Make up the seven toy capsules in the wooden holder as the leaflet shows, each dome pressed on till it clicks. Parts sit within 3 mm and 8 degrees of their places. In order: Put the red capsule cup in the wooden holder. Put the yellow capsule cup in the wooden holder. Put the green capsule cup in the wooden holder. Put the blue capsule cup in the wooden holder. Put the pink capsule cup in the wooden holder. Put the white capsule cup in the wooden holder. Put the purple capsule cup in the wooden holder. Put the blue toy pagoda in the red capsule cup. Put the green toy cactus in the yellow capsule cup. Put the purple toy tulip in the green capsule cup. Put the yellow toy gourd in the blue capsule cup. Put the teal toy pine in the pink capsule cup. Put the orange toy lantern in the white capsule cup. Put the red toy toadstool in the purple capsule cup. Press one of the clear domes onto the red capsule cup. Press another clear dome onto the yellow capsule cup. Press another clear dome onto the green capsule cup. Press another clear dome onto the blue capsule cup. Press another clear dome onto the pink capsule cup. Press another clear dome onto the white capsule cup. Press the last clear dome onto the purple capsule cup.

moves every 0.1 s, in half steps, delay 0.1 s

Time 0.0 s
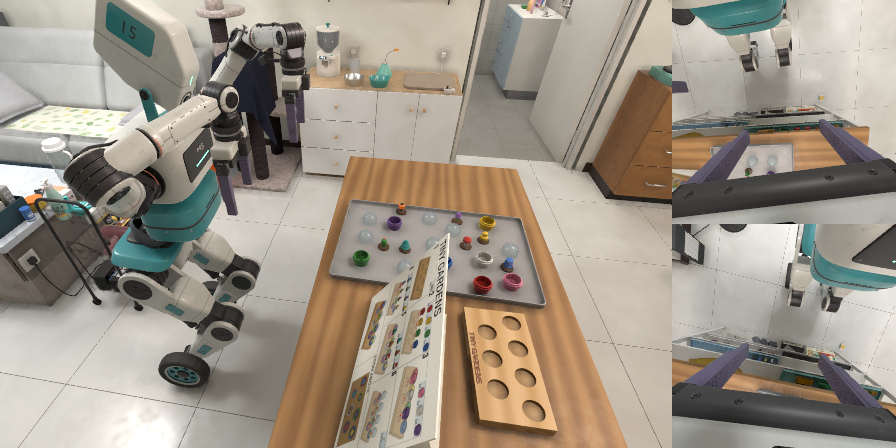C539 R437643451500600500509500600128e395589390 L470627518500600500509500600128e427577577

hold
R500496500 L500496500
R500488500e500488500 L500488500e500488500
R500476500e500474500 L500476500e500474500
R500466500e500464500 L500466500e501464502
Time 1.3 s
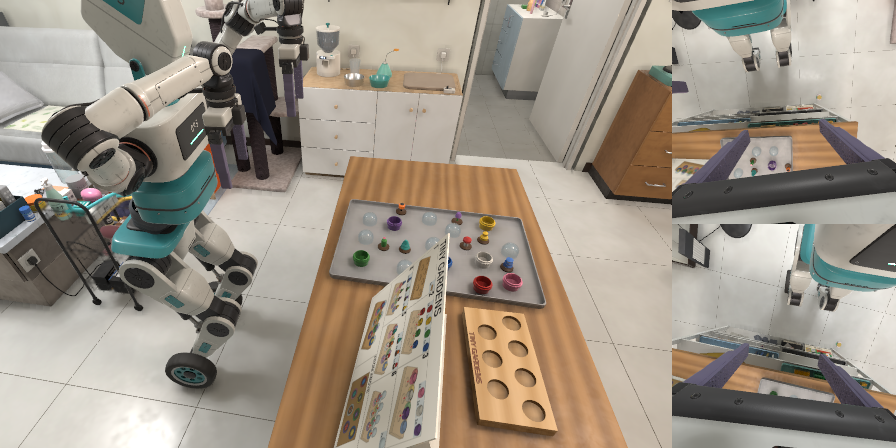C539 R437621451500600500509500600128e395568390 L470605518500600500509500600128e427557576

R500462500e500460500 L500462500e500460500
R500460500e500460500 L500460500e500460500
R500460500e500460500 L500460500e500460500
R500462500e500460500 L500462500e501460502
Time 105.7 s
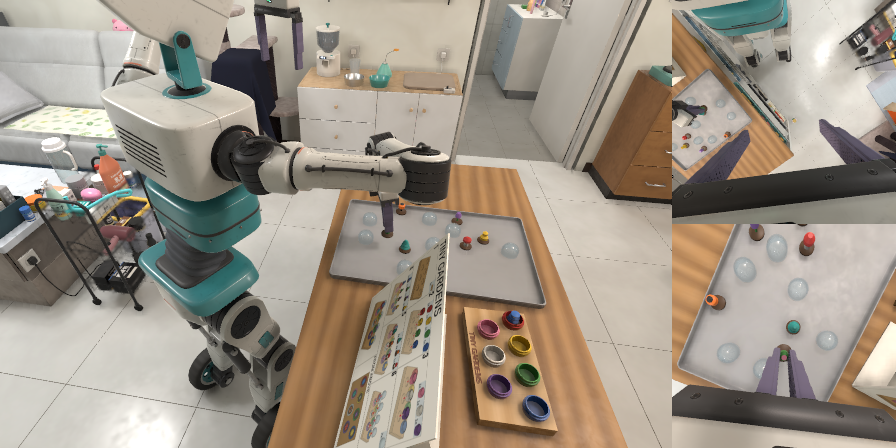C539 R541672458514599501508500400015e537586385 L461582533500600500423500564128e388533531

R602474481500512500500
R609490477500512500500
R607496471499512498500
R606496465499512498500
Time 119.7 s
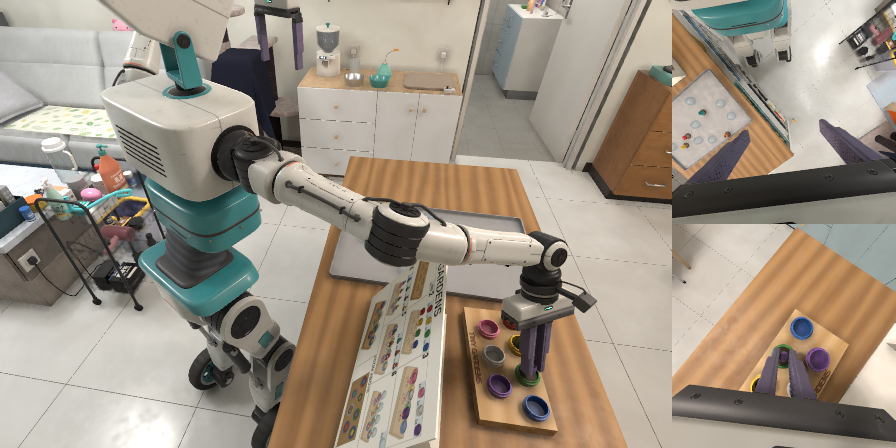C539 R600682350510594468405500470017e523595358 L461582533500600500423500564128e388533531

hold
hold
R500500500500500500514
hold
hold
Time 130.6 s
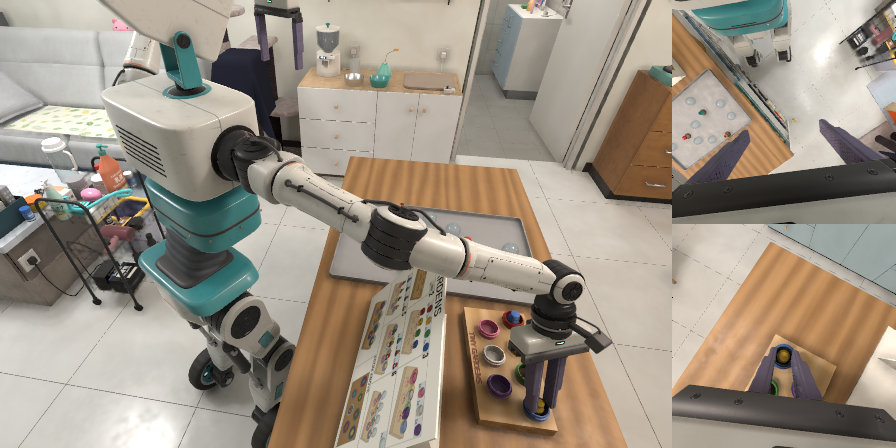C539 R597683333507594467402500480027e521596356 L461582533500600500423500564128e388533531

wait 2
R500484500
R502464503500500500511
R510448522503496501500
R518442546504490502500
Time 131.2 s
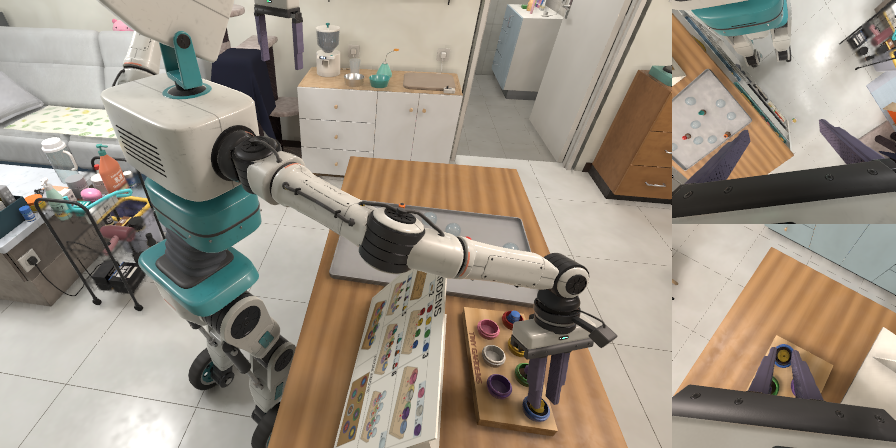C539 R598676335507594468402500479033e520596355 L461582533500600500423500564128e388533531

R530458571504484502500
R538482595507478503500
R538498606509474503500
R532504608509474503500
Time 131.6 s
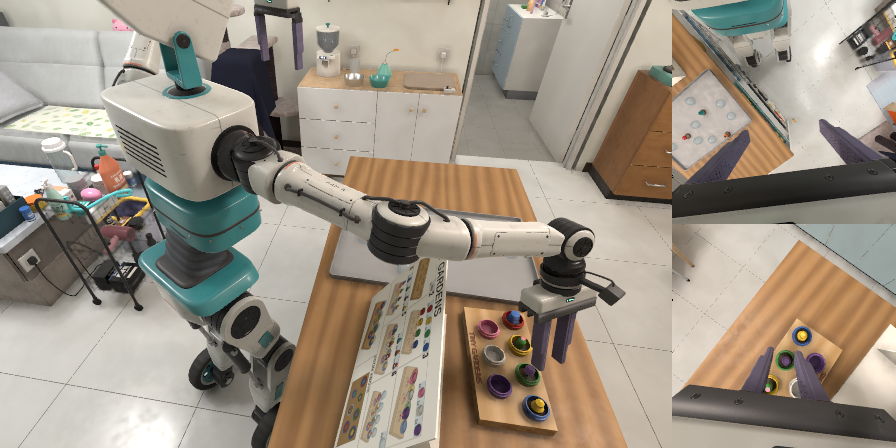C539 R605670353510596474407500464038e525594361 L461582534500600500423500564128e388533531

R526504610509472503500
R521504610510472505500
R514504610510470505500e523490540 Le500500500
R505506611510470505500
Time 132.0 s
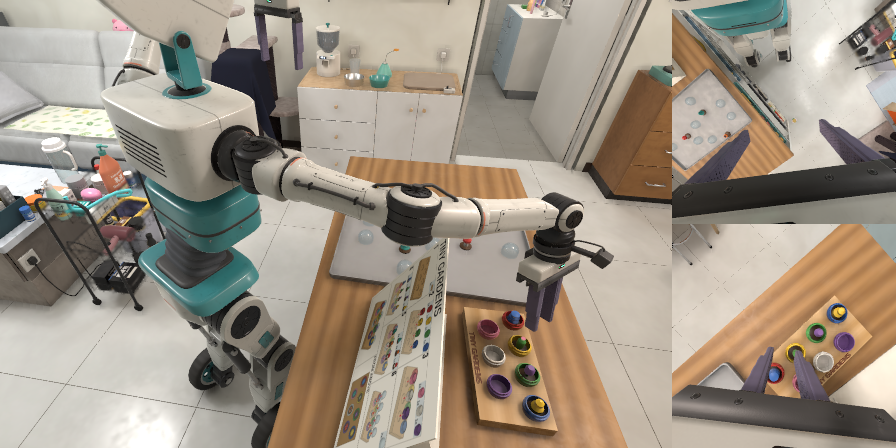C539 R610671378511598483416500445038e531593370 L461582533500600500423500564128e388533531

R495504610510470508500
R485506610510468508500
R477504608510468508500
R467504604508468509500
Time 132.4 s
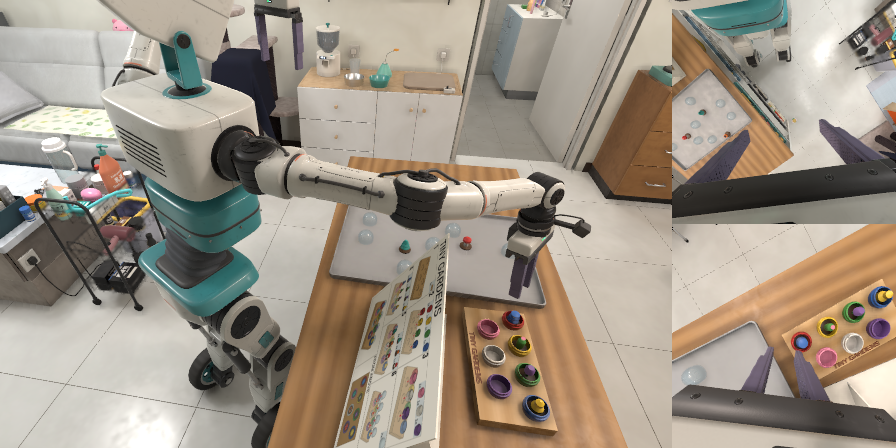C539 R607672402508599492432500427038e534592376 L461582533500600500423500564128e388533531

R458504604509468511500
R448504600509468511500
R439506594507468510500
R432504587507468510500e504492514
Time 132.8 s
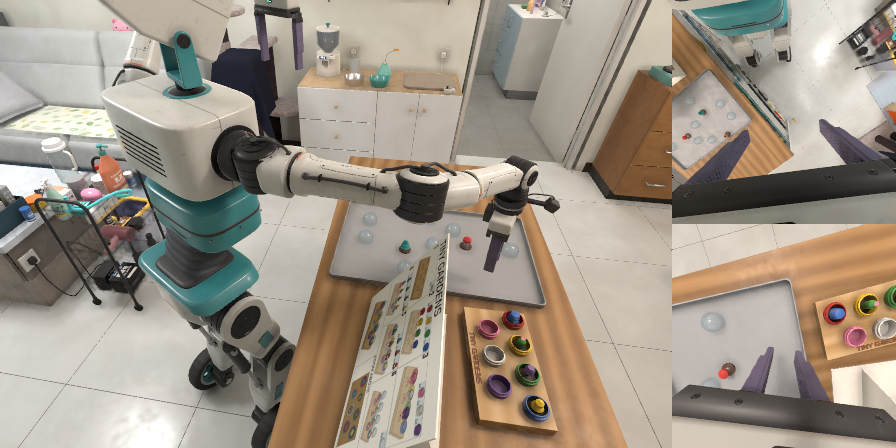C539 R596673424502600499452500412038e535592380 L461582533500600500423500564128e388533531

R426504581505470511500
R421502577505472511500
R414504570505472511500
R411504565505472511500
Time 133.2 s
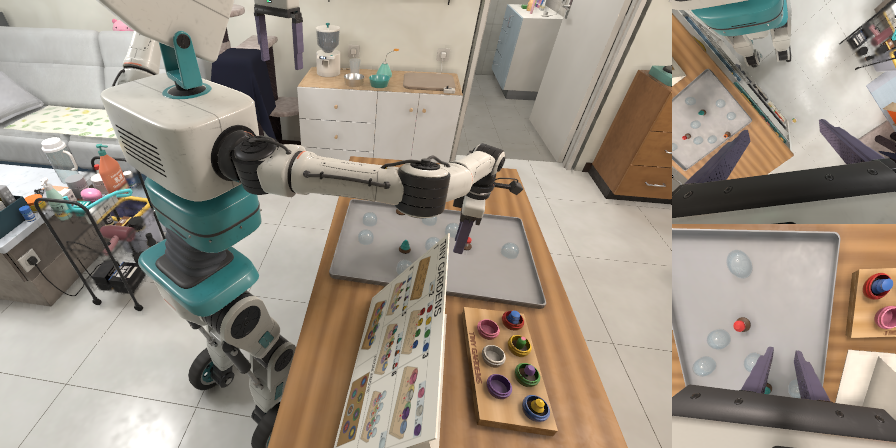C539 R578674441495600501473500404038e536591382 L461582534500600500423500564128e388533531

R408504560503474512500
R405504556502474511500
R410512549501478509500e505496518
R422522538501482509500
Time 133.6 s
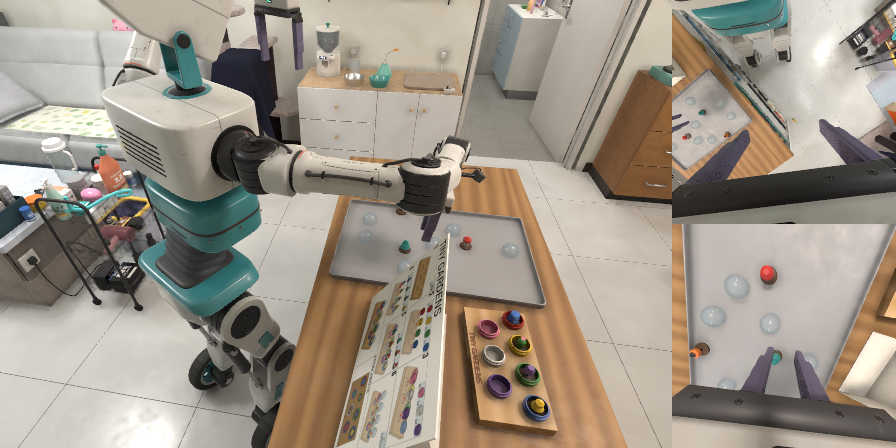C539 R558676453487599501492500400038e537590385 L461582534500600500423500564128e388533531

R451530524502488506500
R478534510
R492522503501498502500
hold
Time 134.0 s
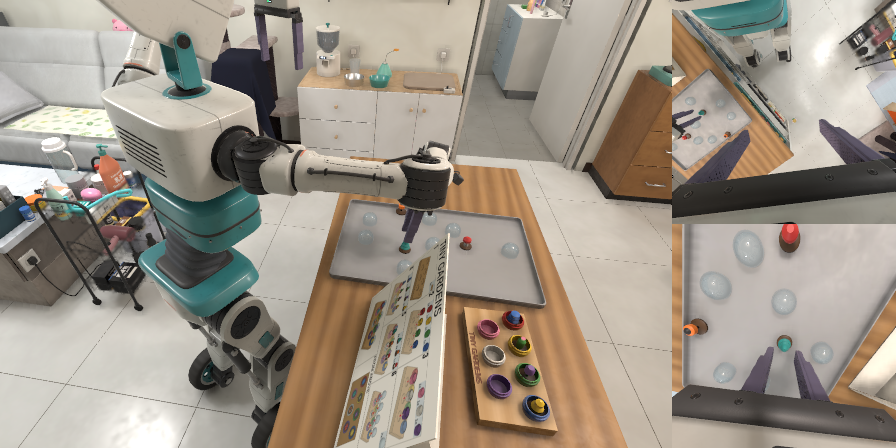C539 R551682456485599500498500400038e538592388 L461582533500600500423500564128e388533531

R500500500
hold
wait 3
R500508500
R502518499
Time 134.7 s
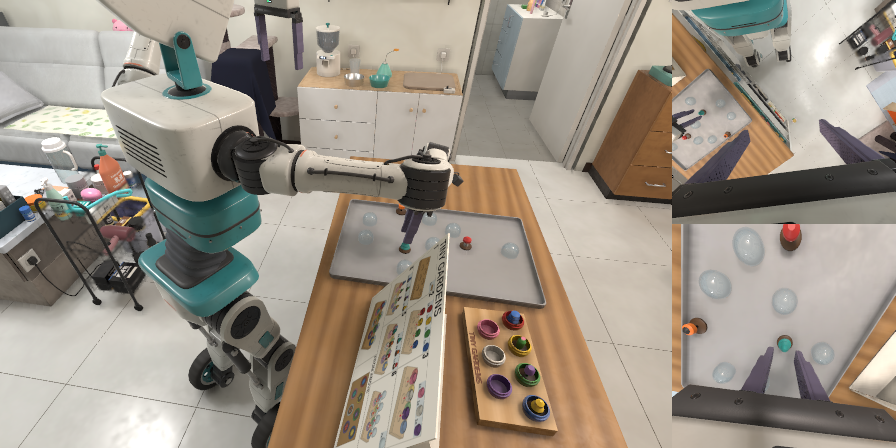C539 R551682456484599501498500400038e538592388 L461582533500600500423500564128e388533531

R502524499
R500524500
R500520500
R499512498
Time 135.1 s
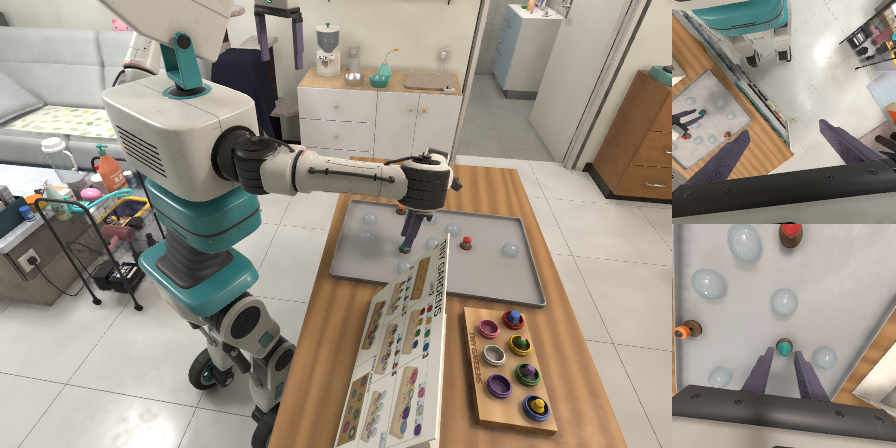C539 R551687456484599500498500400038e538593389 L461582533500600500423500564128e388533531

R500504500
hold
R500500500500500500469
hold
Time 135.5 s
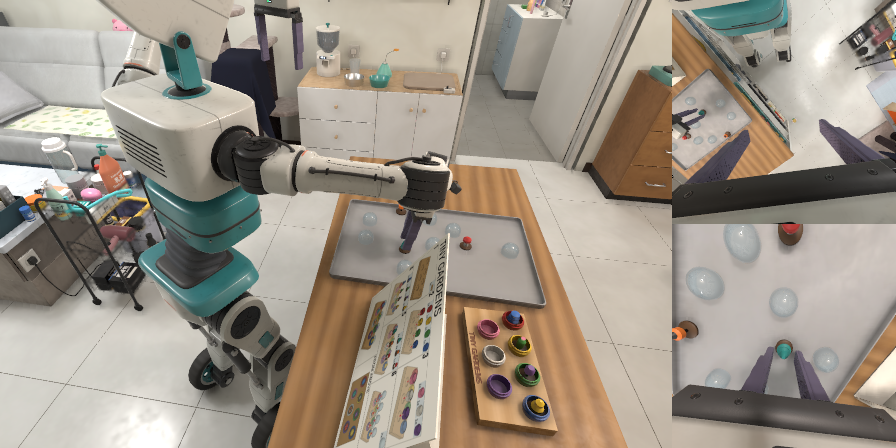C539 R551688456484599500498500400038e538594389 L461582533500600500423500564128e388533531

hold
hold
hold
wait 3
R500484500
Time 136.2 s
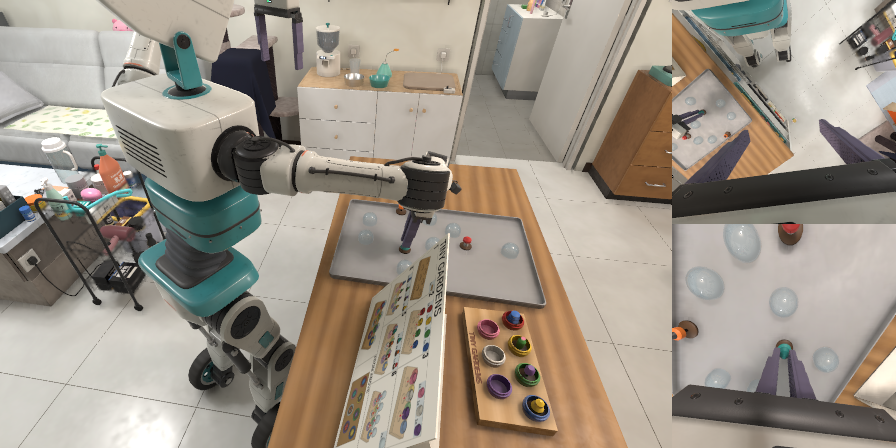C539 R551688456484599500498500400016e538594389 L461582533500600500423500564128e388533531

R501462502
R504436500
R510422493
R535428477
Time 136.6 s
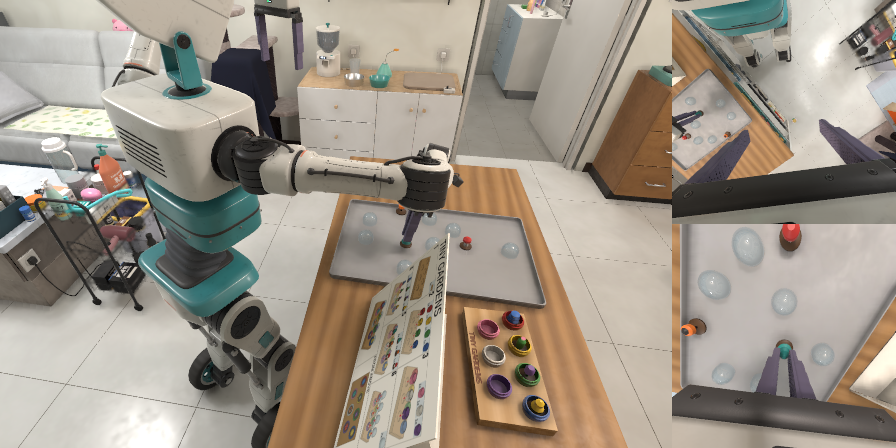C539 R552678456485599501498500400016e537591386 L461582533500600500423500564128e388533531

R561446458
R576468444e495492484
R579486435e495496484
R578494428500502500500e496500486
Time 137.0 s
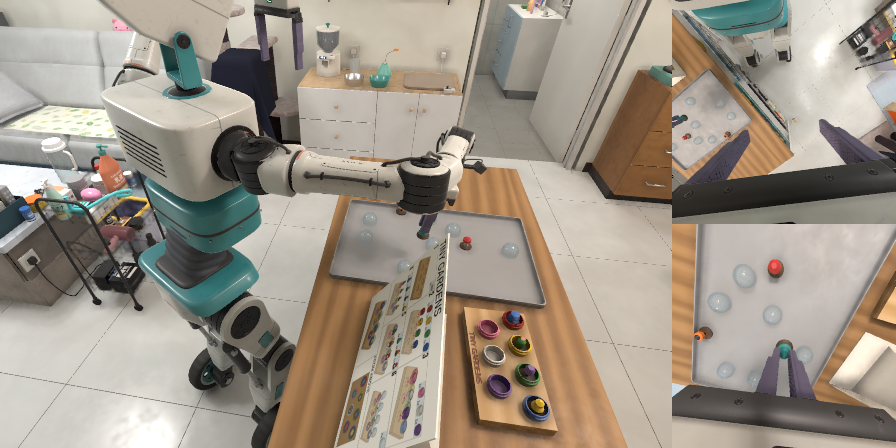C539 R565667446484599501498500400016e536589382 L461582533500600500423500564128e388533531

R572498420e496504486
R564496415e492502481
R557494411
R548494405499502498500
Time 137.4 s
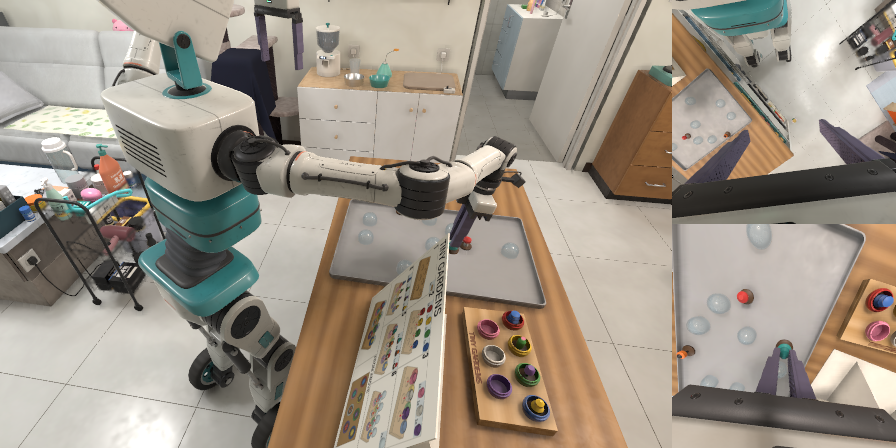C539 R580666428484599501497501400016e535590378 L461582534500600500423500564128e388533531

R539496401
R529496398
R520494394
R510494394
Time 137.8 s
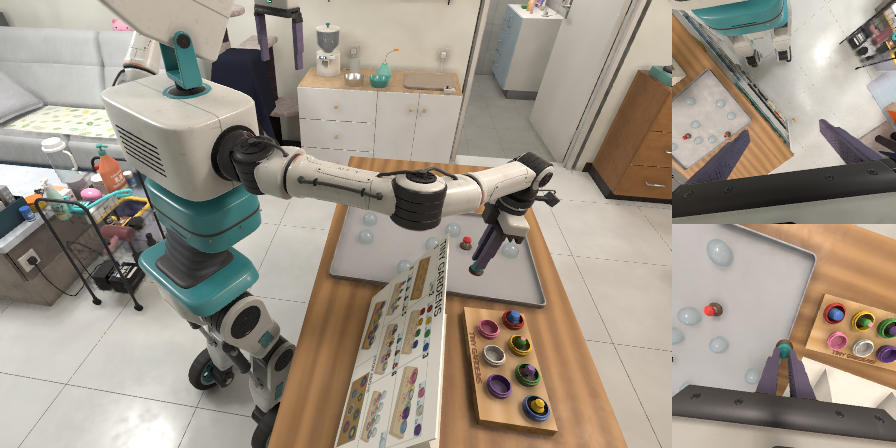C539 R588665406484599501496501400016e531591371 L461582533500600500423500564128e388533531

R502496396
R497506404497502499500
R493516416
R494528447
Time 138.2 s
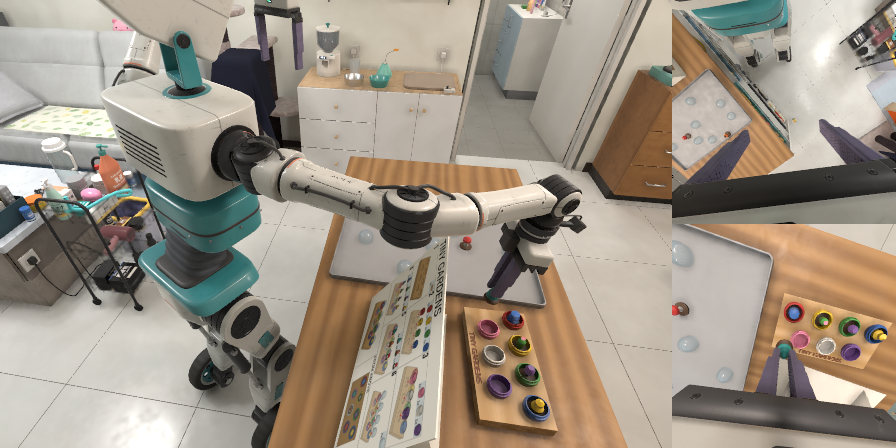C539 R589666384484599501495500400016e526593363 L461582533500600500423500564128e388533531

R496532476500500500500
R500520493
R499506498
hold
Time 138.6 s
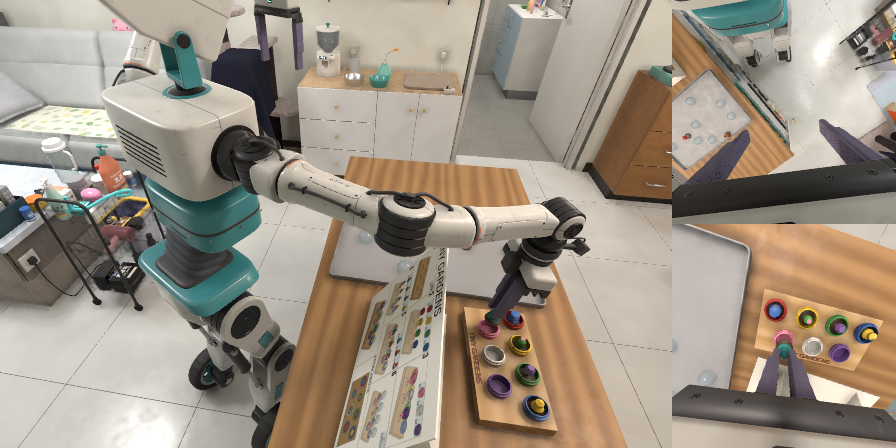C539 R588671379484599501495500400016e526594362 L461582534500600500423500564128e388533531

hold
R501500502
hold
hold
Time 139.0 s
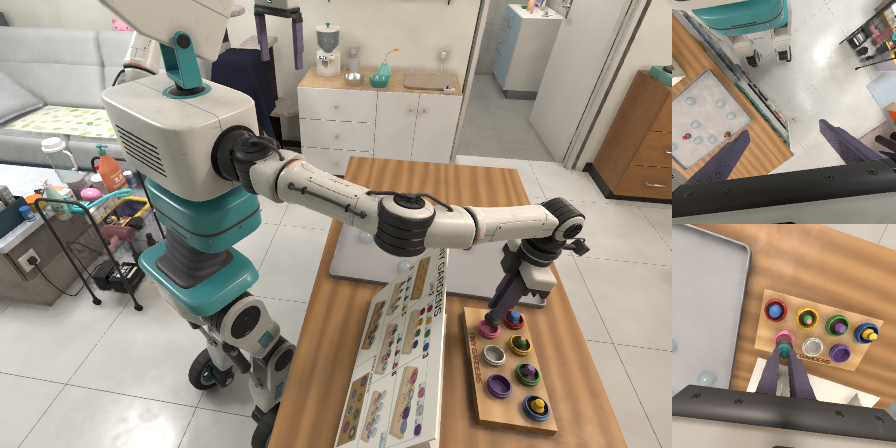C539 R588671379484599501495500400016e526594362 L461582533500600500423500564128e388533531

hold
R500512500
R500522500
R501528502
R502528499
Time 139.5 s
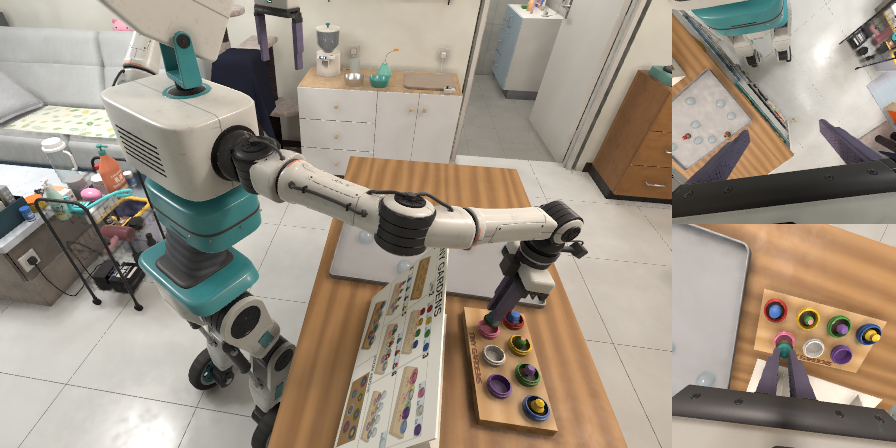C539 R588674379484599501495500400016e526594363 L461582533500600500423500564128e388533531

R502524499
R500522500
R500520500
R500518500
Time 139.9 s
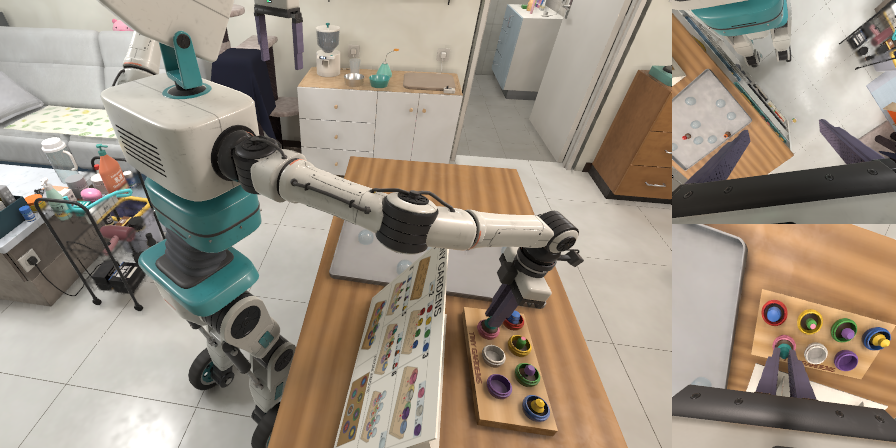C539 R588679379484599501495500400016e527594364 L461582533500600500423500564128e388533531

R500514500
R500512500
R500508500
hold
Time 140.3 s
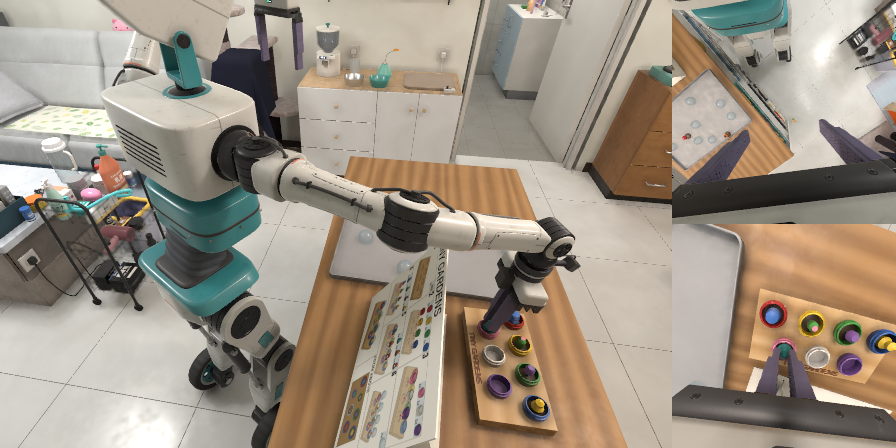C539 R588683379484599501495500400016e528595365 L461582533500600500423500564128e388533531

hold
R500500500500500500515
hold
hold
hold
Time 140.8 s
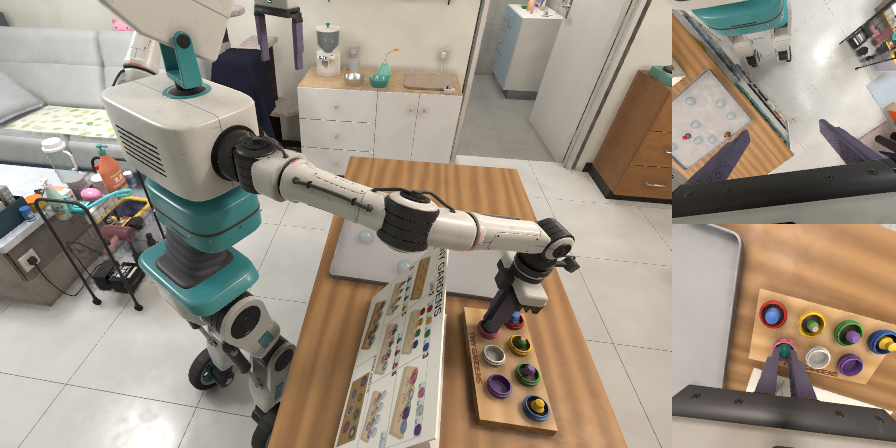C539 R588683379484599501495500400031e528595365 L461582533500600500423500564128e388533531

hold
hold
R500484500
R500466504500500500509
R504448524500496500500
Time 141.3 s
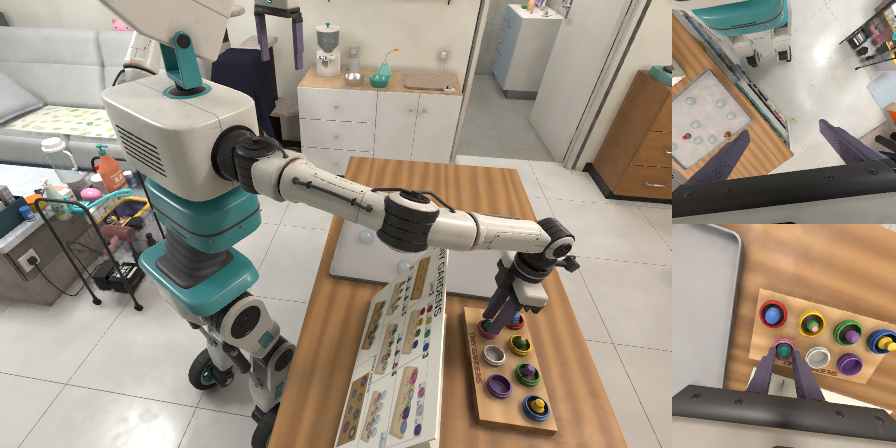C539 R588680379484599501495500400031e527594364 L461582533500600500423500564128e388533531

R506444546499492498500
R510462574501490497500
R511488595501488497500
R509500606501484497500e530486550 Le500500500
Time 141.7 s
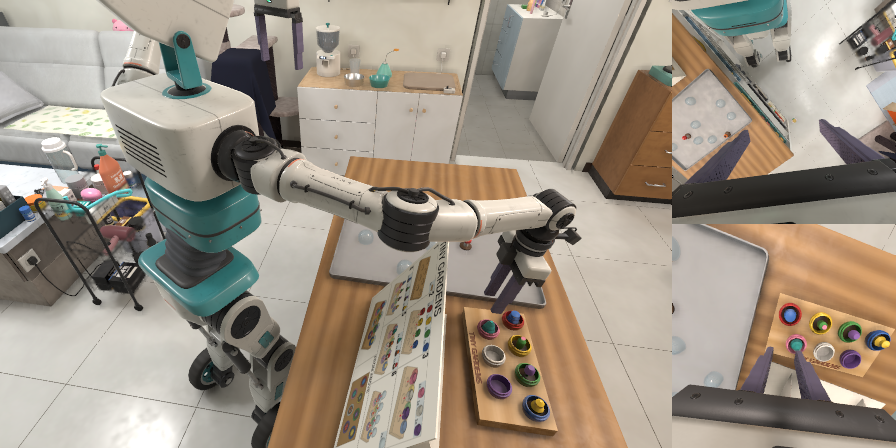C539 R590671391486599500501500400040e530593368 L461582533500600500423500564128e388533531

R505504607501484497500
R502502606500484496500
R496506605500484496500
R495506606502484496500
